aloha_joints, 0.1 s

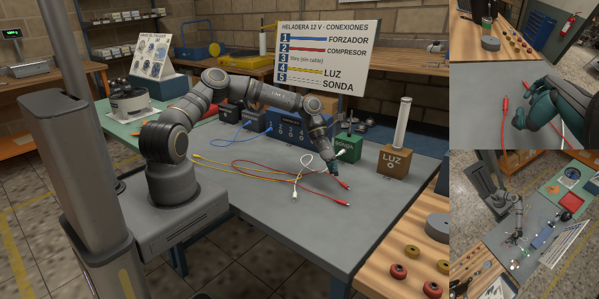R joints -24 70 -64 82 24 59 121, 496 -246 55, 28 -24 -93, -79 -60 -8, 12, tips 14 22 90, 14 57 91, 5 36 62. Torso joints 555. Base. Camera -269 -632 573, 57 68 -46, 74 -67 -9
[-0.413, 1.218, -1.111, 1.423, 0.413, 1.028, 2.117, 0.15, 0.014, 0.022, 0.090, 0.014, 0.057, 0.091, 0.005, 0.036, 0.062, 0.555, 0.000, 0.000, 0.000]

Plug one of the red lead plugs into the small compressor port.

[-0.355, 1.287, -1.131, 1.377, 0.434, 1.192, 2.293, 0.15, 0.014, 0.022, 0.090, 0.014, 0.058, 0.091, 0.005, 0.036, 0.062, 0.555, 0.000, 0.000, 0.000]
